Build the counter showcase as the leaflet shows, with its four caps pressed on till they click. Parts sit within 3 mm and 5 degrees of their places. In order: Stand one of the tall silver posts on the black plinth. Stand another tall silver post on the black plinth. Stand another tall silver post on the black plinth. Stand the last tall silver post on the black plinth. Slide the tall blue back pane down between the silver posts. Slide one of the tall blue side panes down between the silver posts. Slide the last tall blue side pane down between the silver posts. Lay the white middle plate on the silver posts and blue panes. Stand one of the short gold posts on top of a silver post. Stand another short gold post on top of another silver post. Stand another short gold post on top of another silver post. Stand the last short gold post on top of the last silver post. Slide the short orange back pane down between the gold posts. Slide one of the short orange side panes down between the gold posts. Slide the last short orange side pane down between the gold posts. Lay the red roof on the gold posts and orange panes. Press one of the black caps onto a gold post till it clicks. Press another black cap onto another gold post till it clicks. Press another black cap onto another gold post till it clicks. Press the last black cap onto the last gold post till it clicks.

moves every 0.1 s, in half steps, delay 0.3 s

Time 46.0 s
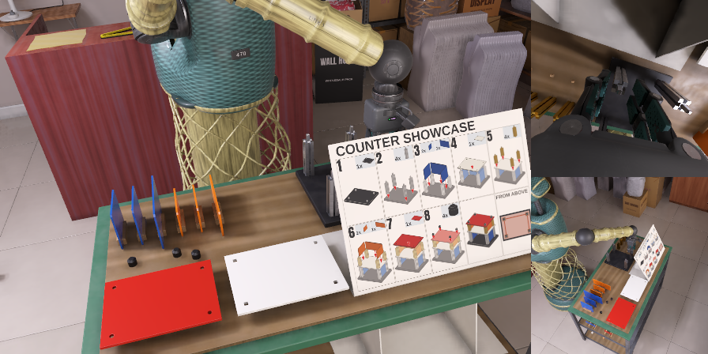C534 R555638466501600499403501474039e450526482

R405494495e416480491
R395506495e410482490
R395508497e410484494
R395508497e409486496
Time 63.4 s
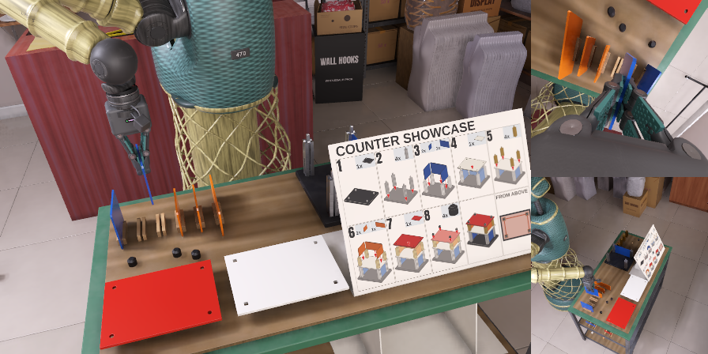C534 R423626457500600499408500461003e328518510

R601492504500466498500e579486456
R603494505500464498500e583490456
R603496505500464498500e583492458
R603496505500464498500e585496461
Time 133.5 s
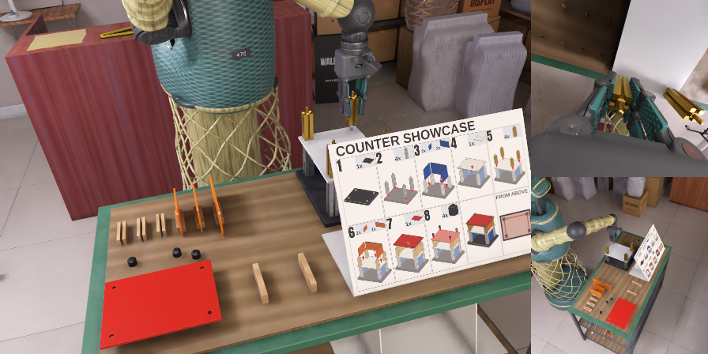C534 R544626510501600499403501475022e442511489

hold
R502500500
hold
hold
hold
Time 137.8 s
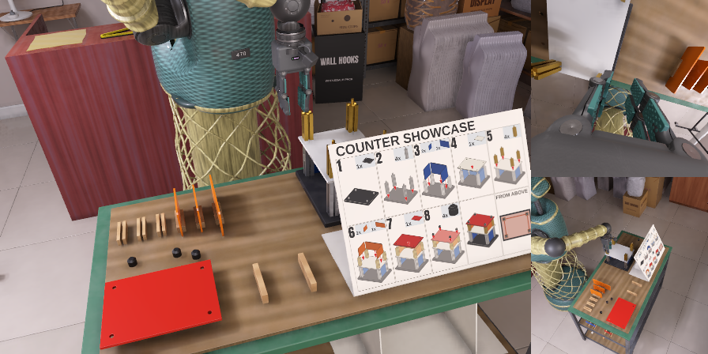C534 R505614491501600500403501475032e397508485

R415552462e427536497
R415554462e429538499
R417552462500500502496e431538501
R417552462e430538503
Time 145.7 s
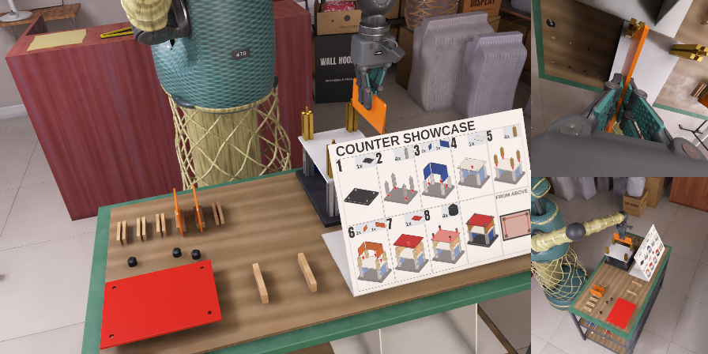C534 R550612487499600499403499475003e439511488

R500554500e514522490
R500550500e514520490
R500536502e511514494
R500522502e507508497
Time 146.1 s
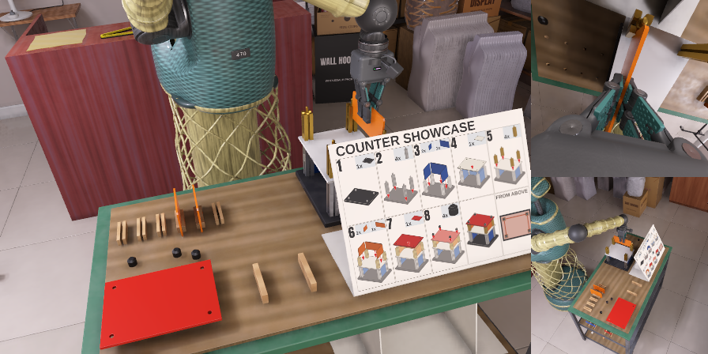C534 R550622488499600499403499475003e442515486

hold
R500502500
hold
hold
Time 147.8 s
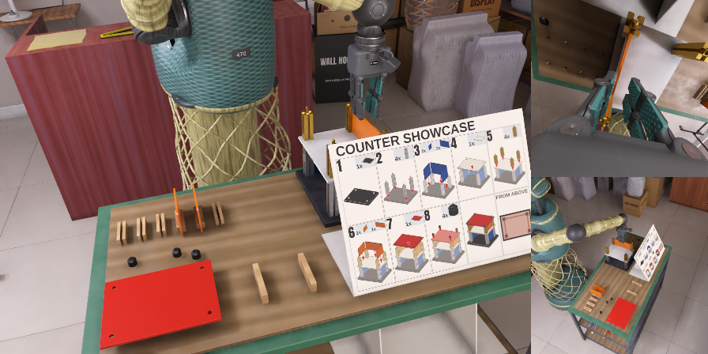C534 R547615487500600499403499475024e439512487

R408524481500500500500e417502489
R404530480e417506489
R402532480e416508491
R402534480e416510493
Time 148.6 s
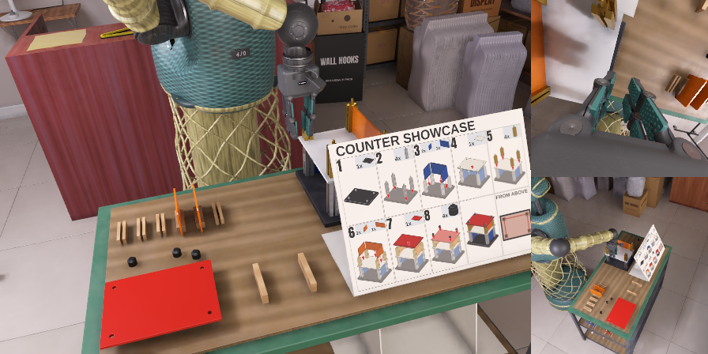C534 R507623478501600499403500475024e403511482

R404532480e411518508
R404532480e413522510
R404532480500502500500e412526512
R404534480e414528517
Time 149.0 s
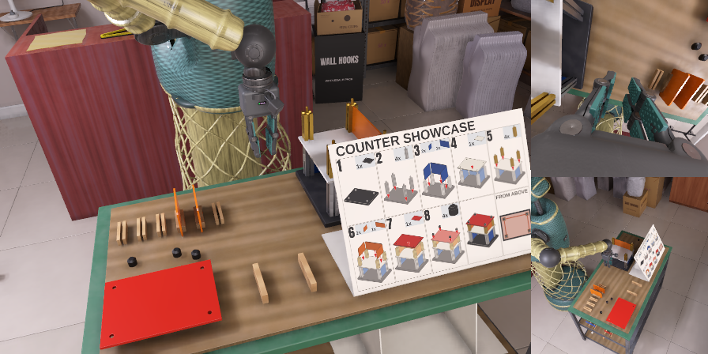C534 R485631473501600499403500475024e383515482

R404534480e415530519
R406536481e417534521
R410538481498500502500e423536520
R428540485e440532515
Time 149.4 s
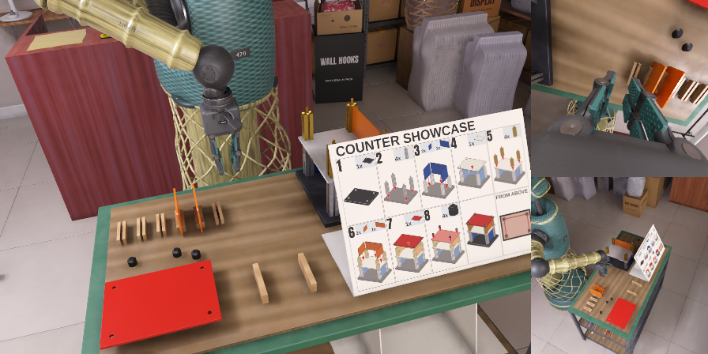C534 R464638468501600499403501475024e363521485

R453538489e468524506
R478528496
R494512499
hold
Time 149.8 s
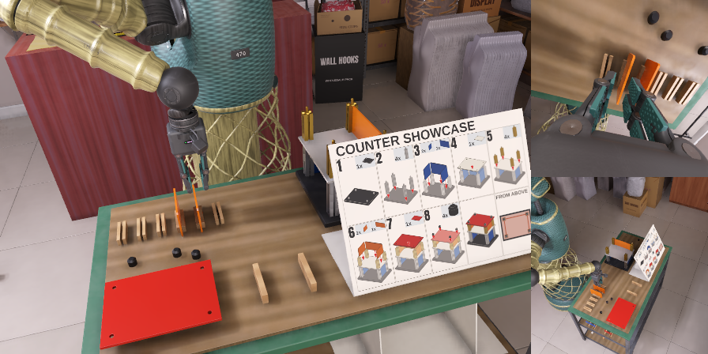C534 R446647464502600498403501476024e346529489

hold
hold
R502498500
R504498501
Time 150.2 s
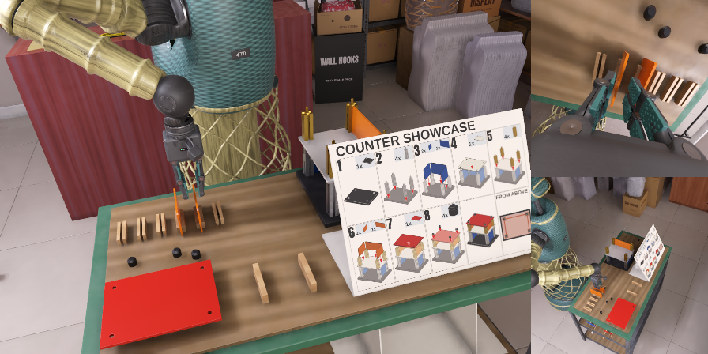C534 R444650464501600498403500476024e344531489

hold
hold
hold
R502514500
R504530501
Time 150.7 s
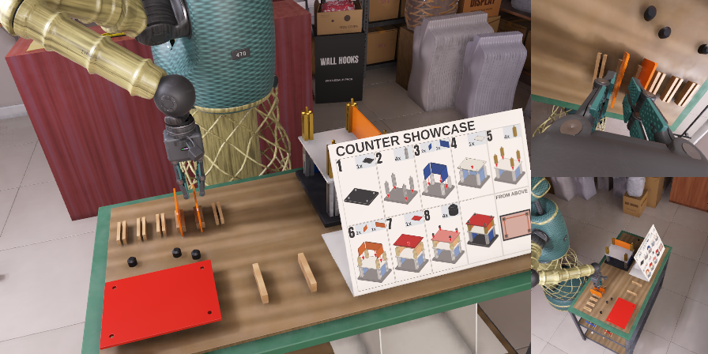C534 R445649464501600498403500476024e344531489

R502542500e511518484
R500544500e509522483
R500540502
R500532500
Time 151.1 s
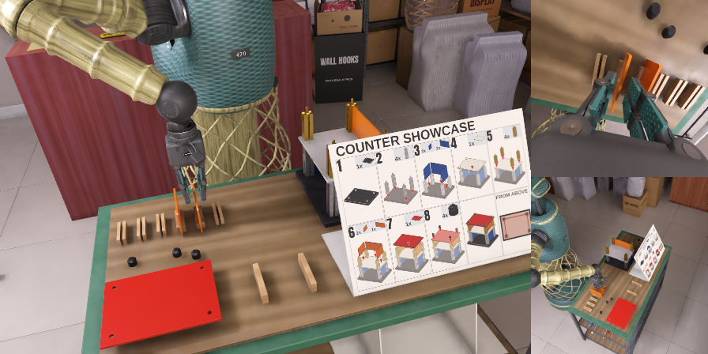C534 R445653464501600498403500476024e346532488

R502518500
hold
R500498502
R500498502500500500476
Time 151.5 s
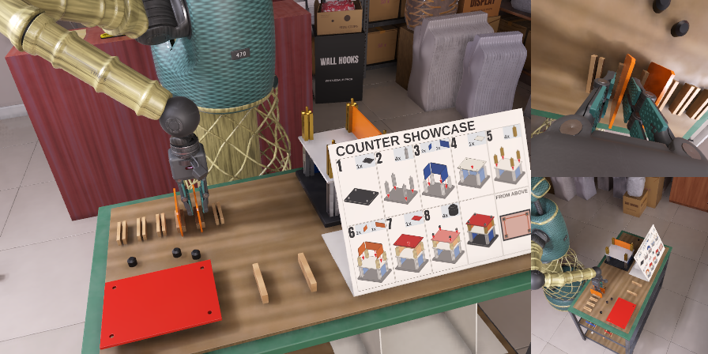C534 R445662464501600498403500476024e349535484

hold
hold
R500500500
R500496500
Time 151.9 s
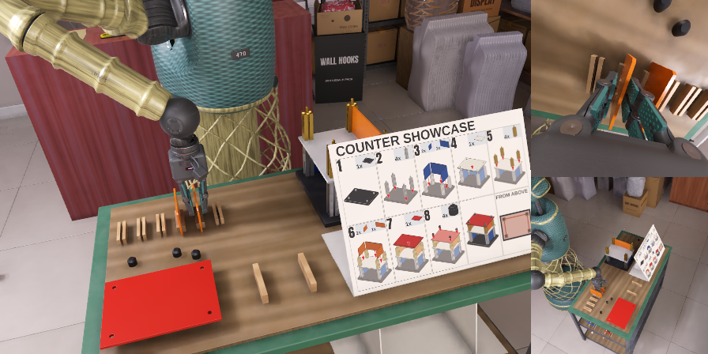C534 R445662464501600498403500476010e349535484

R500478500
R504458503500498500500
R519446508500490500500e496480511
R536444515500482500500e511478504
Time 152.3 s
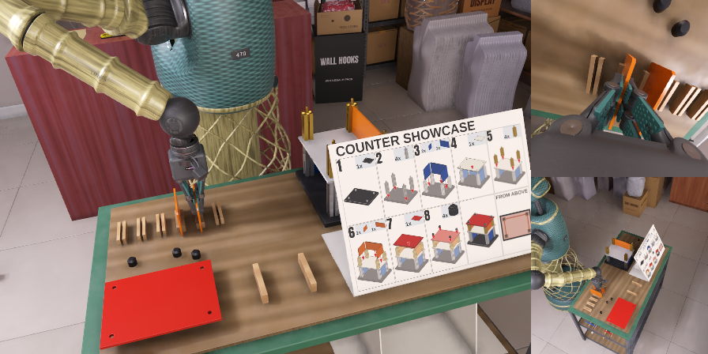C534 R445662464501600498403500476003e349535484

R552446518500474500500e531472498
R561452521502468500500e542472492
R564454526502464500500e549476489
R565458524502464500500e549478489
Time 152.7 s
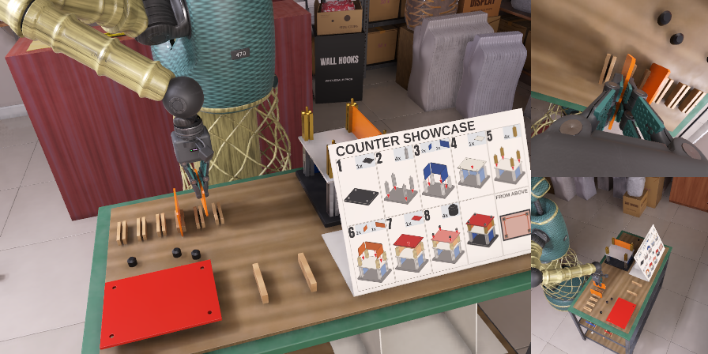C534 R450650466501600498406500466003e349531487

R565460522500464500500e549480489
R567460523500464500500e547480490
R569460521502466498500e550482491
R568460515502466498500e550484491
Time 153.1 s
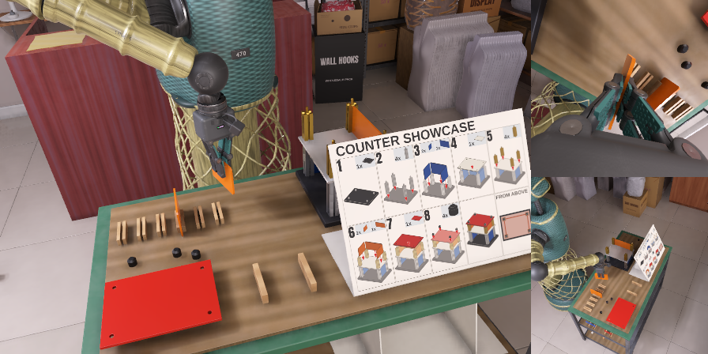C534 R462641471500600499416500445003e359525485

R570460509500464498500e553488489
R573460503500464498500e557492488
R575462500500466500500e557492488
R576460496500466500500e559494488
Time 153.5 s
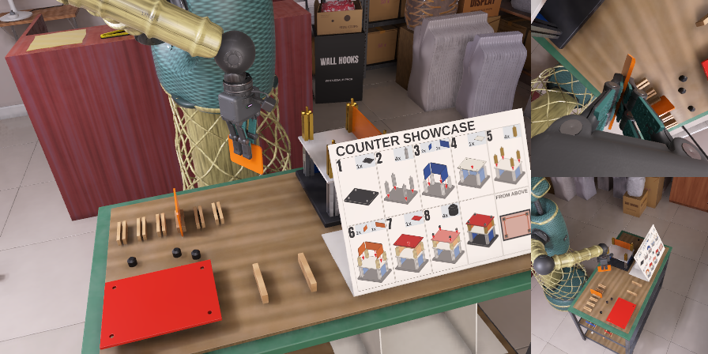C534 R479631475500600499437500422003e371520483

R579460492500466498500e559496490
R579460488500466498500e559498490
R581460482498464498500e563502489
R584460477498464498500e563504489
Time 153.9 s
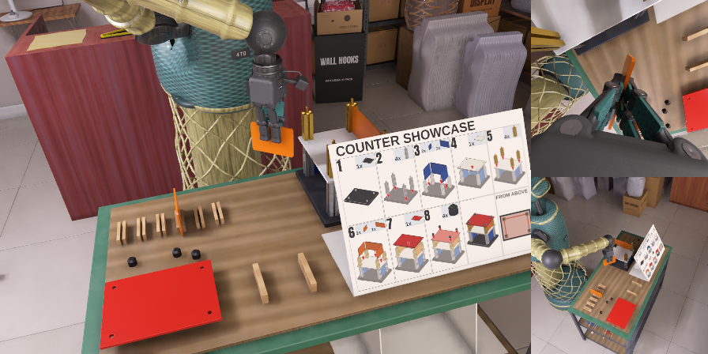C534 R495622475500600499460499408003e384518480

R584460475498466500500e567506490
R584460475498466500500
R586460473498466498500
R586464473500466498500
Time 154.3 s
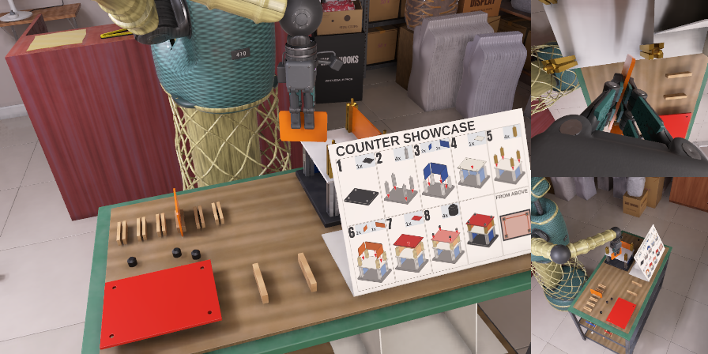C534 R513613471501600499486499401003e398519478

R580472474498468498500e566518494
R569480478498472498500
R545498486498480500500
R526510493498490500500
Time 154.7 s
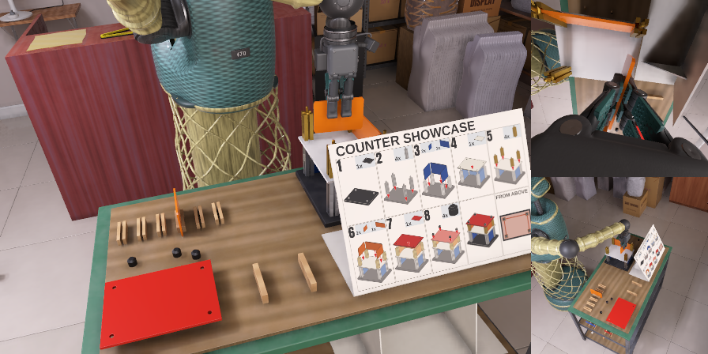C534 R532605465501600499512499401003e414520477

R511512498
hold
hold
hold
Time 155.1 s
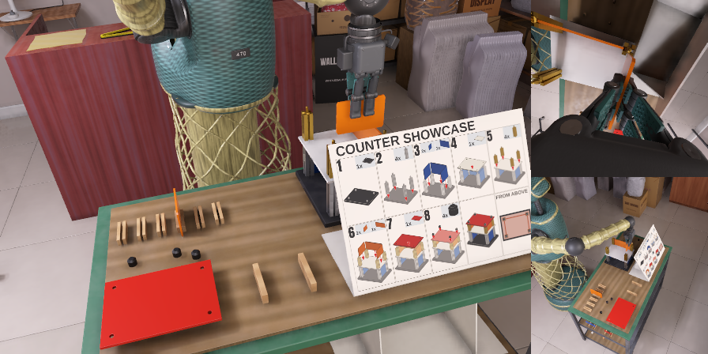C534 R541605462501600498524498403003e424524476

hold
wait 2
R498500502
hold
hold
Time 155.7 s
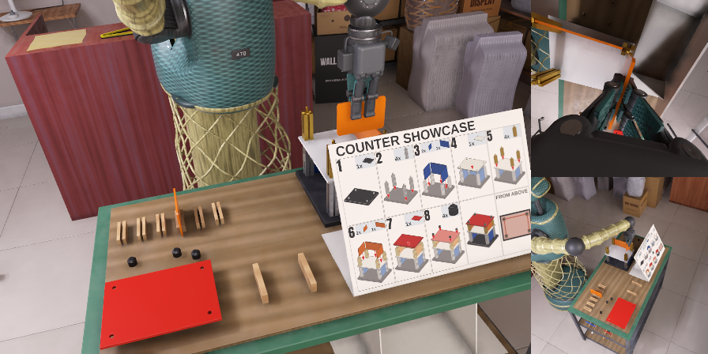C534 R541605462501600498524498403003e424524476

hold
R500510498502498500500
R500522498504498501500
R500526498
R500524500e501516492
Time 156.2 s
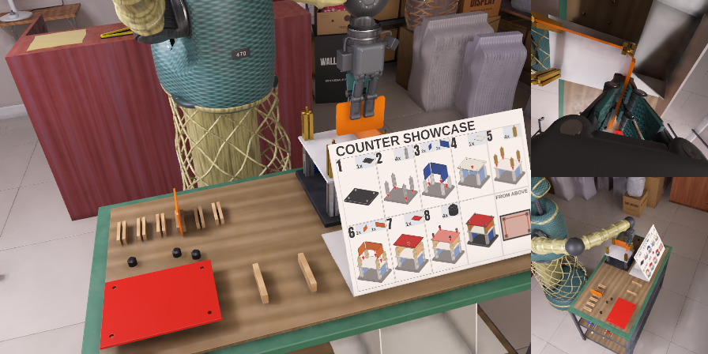C534 R540605462501600498524498403003e424524476

R500522502
R500528502
R500542502
R502556502e508526489
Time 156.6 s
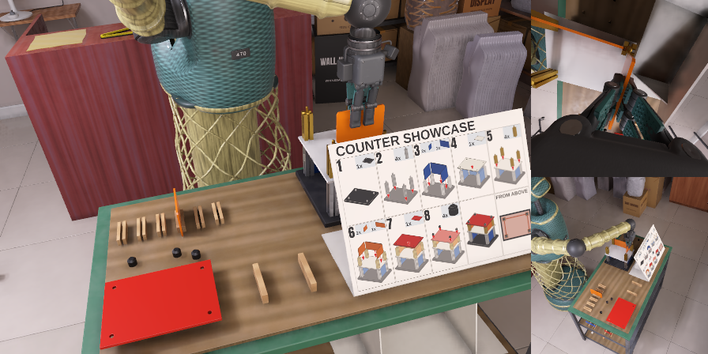C534 R540610462501600500525499403003e425527475

R502562502e508532487
R500562502e510528490
R500546502e508522491
R502528502e505514495
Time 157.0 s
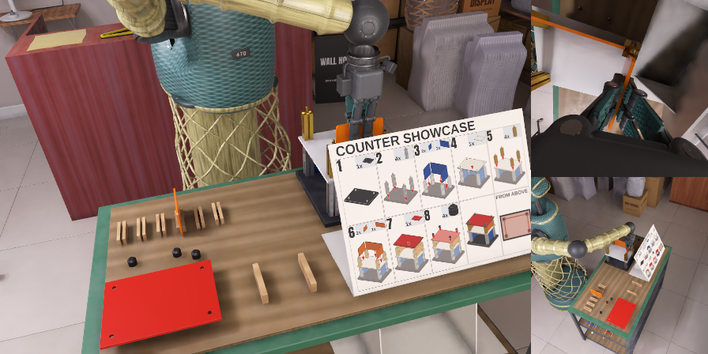C534 R541619462501600500525499403003e426531473

R500512502
hold
hold
R500500500500500500500
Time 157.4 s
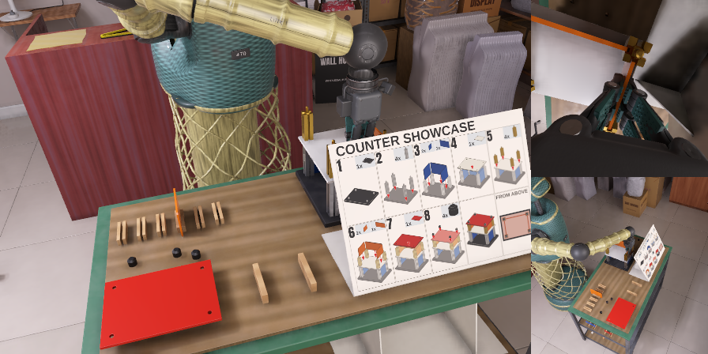C534 R541630462501600500525499403003e427536471

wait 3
R500500500500500500518
hold
R502502502
R502502502502500500500
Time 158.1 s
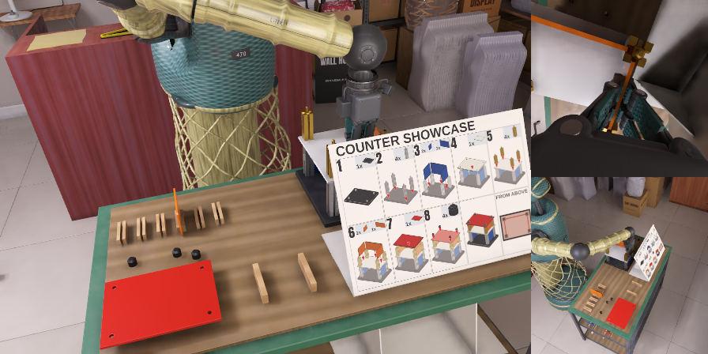C534 R541630462501600499525499403003e427535471

R500498500
R500480500
R500460500
R500442500e492476509
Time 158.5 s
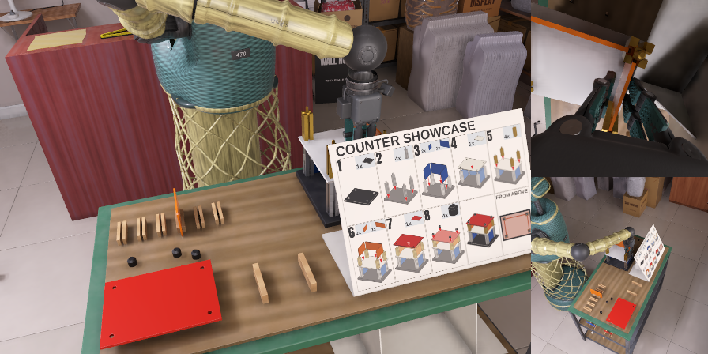C534 R541630462501600500525499403024e428536471

R498434500e488474510
R488432500500506500500e479468512
R476434500500512500500e469466513
R453448500500518500500e451466511
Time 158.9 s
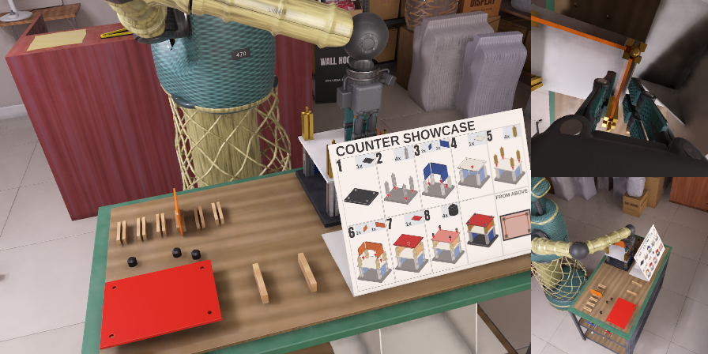C534 R541622462501600500525500403024e426532473

R433468500500528500500e435470508
R421490500500534502500e428478507
R416510501502534502500e428486507
R416524501502534502500e426492507
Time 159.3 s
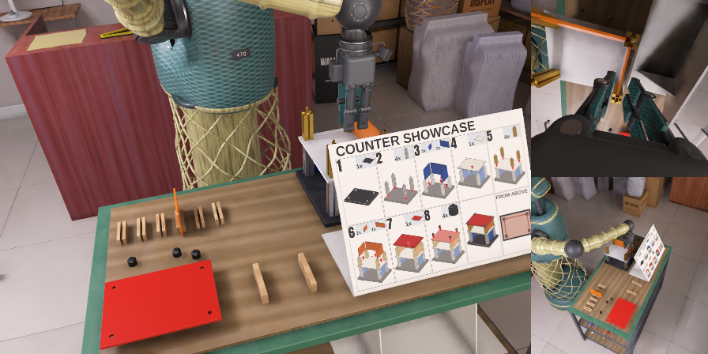C534 R535609462501600500517500401024e419525475

R414530501502536502500e428498505
R416532501500536502500e428498507
R416536503500534502500e429500509
R416536503502534502500e429502509
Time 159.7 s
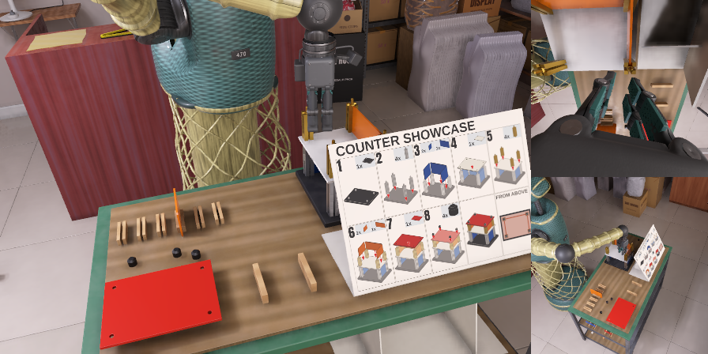C534 R517610462501600500490500400024e402521476

R414534501502536500500e429504511
R414536501500536500500e428506513
R414536501500536502500e432508516
R416534501502536502500e434508516
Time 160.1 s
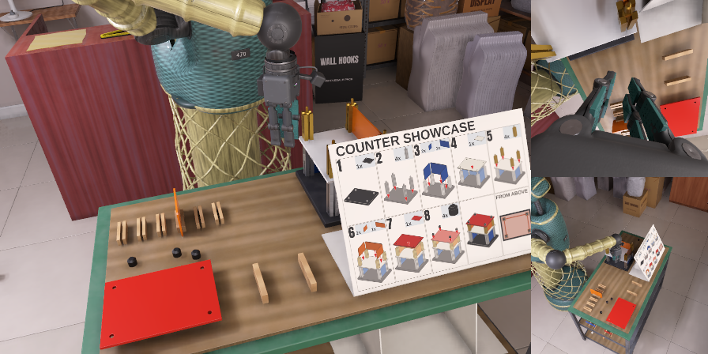C534 R498618462501600500464500407024e386522478

R416534501502534502500e432510518
R416532501500534502500e431512520
R414534501500536502500e431516522
R414534501500536502500e431516524
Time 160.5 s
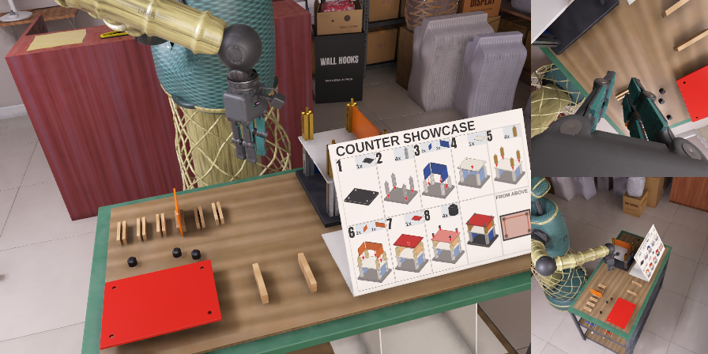C534 R479626462502600501440501420024e370523481

R416534501498536502500e430518526
R416534501498536502500e434524527
R417536499500534502500e432526528
R419538499500534502500e434530528
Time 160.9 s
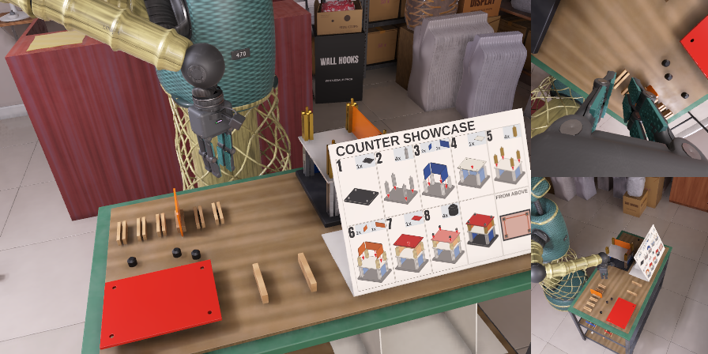C534 R460634462502600500421501439024e354527486

R423540500500532502500e438534527
R443538502500524502500
R467536502500514502500
R487522502500506502500
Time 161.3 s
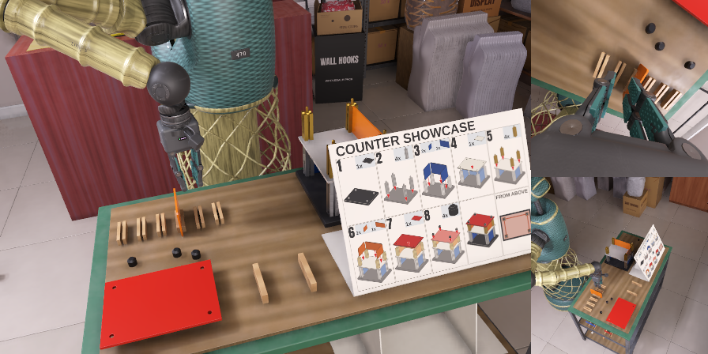C534 R442642461502600499407501463024e338533492

R498508502
hold
hold
hold
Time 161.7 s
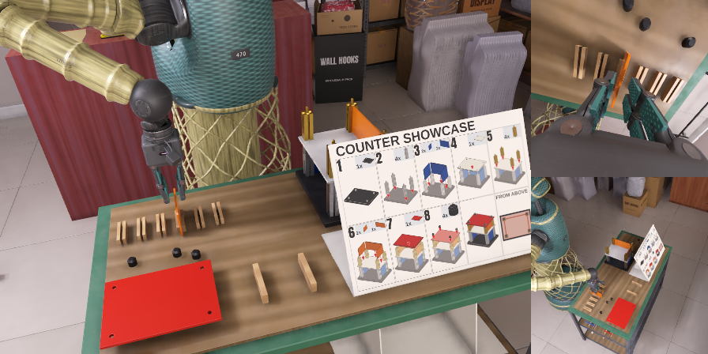C534 R433650461501600499403501475024e332537495

hold
R502498500
hold
hold
R502514498
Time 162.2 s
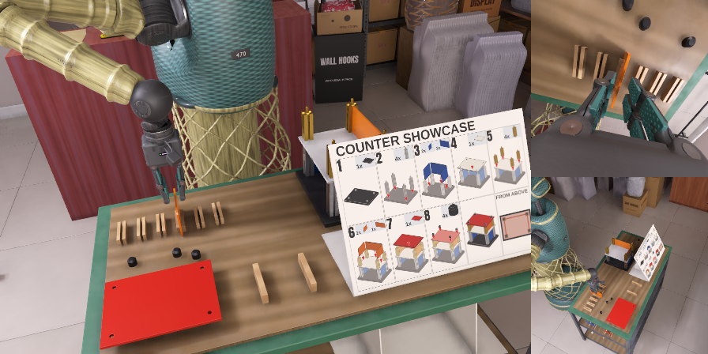C534 R433650461501600499403501475024e332537495

R502528498
R502540500
R502544500e509520483
R500540500498500500500
R500530500
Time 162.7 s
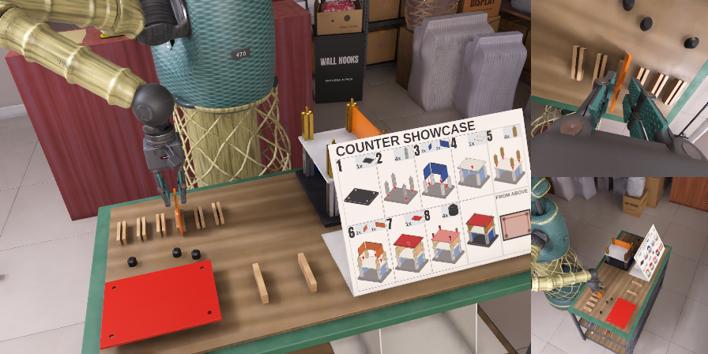C534 R434653461501600499403501475024e334538493

R502516502
R502504502
hold
R500498500500500500476
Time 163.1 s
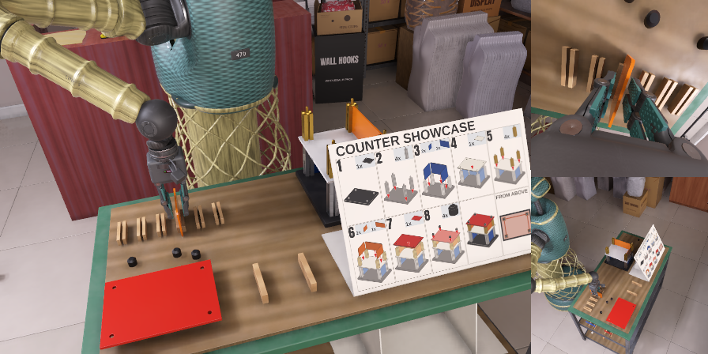C534 R434662461501600499403501475024e336541490

hold
hold
hold
hold
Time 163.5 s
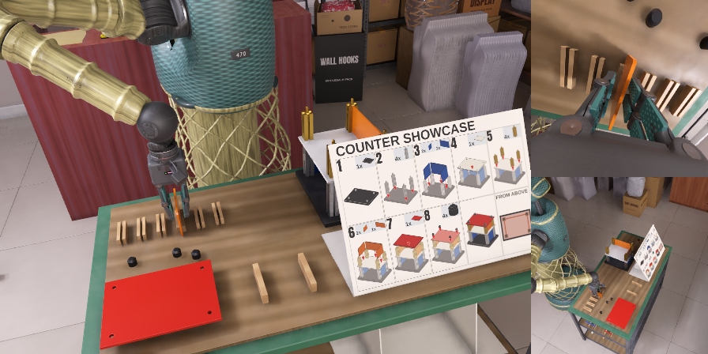C534 R434662461501600499403501475024e336541490

hold
R500496500
R500478502
R502456502
R504438503e482482521
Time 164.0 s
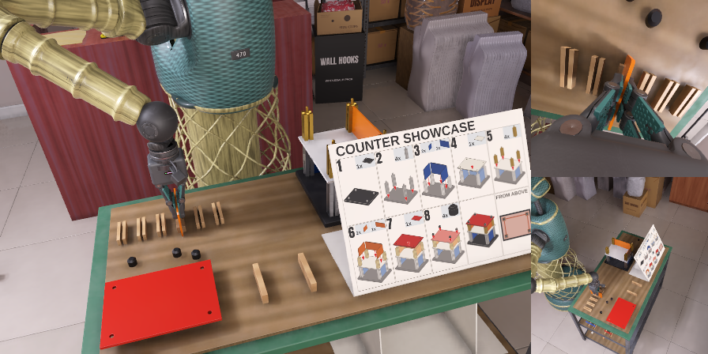C534 R434662461501600499403501475003e336541490

R506430503502498500500e482482523
R509428506502496500500e488478520
R515428509502494500500e495474517
R522426512502490500500e504470513
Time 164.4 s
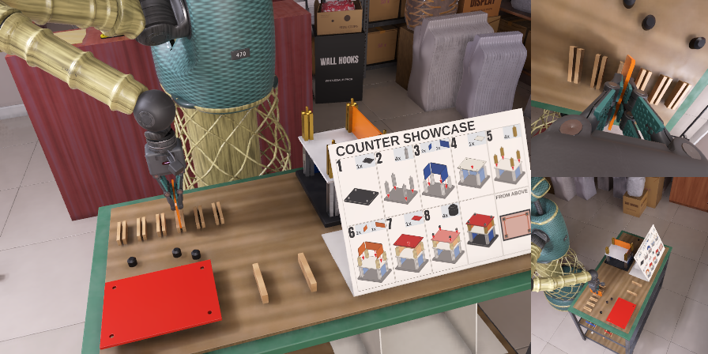C534 R434654461501600498403501475003e333538493

R530428514502486502500e513468506
R539432519500482502500
R551436524500478500500
R560442527502472500500
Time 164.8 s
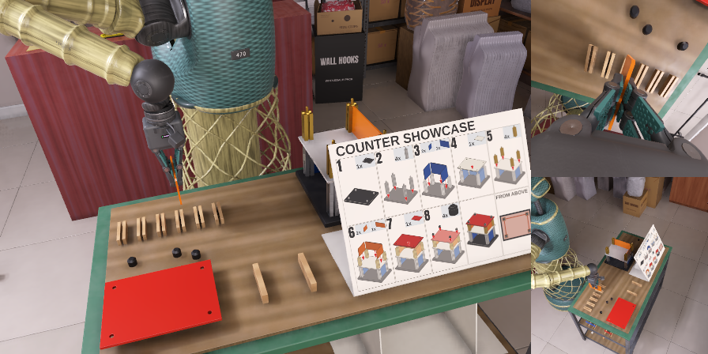C534 R437638463501600499405501470003e332533497

R567452533502468500500e552468485
R575462534502466500500e557472480
R577472535502464498500e563474477
R579476535500464498500e565474477
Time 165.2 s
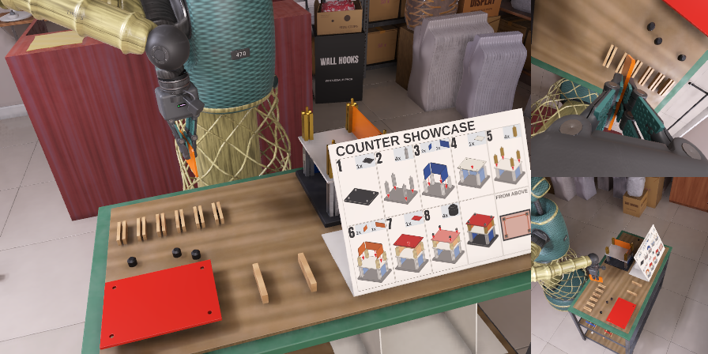C534 R447624468500600499411500454003e339524497

R579480535500464498500e567478478
R579482535500464498500e569480478
R579480533500464498500e569482480
R579480533500464498500e571484480
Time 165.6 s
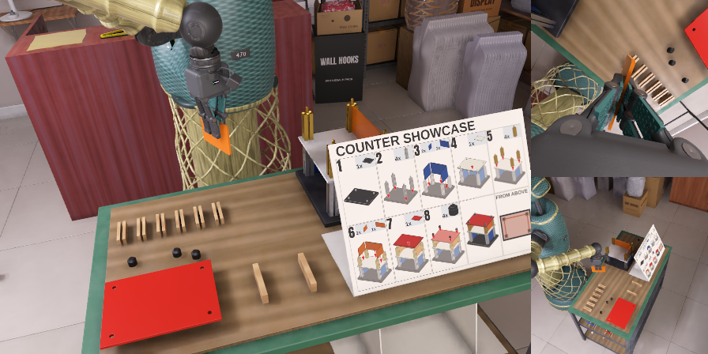C534 R463617476499600500427499432003e353517492

R577482535500464498500e570488482
R577482535500464498500e572488485
R577480533500464498500e572490487
R579480533500464498500e574492487
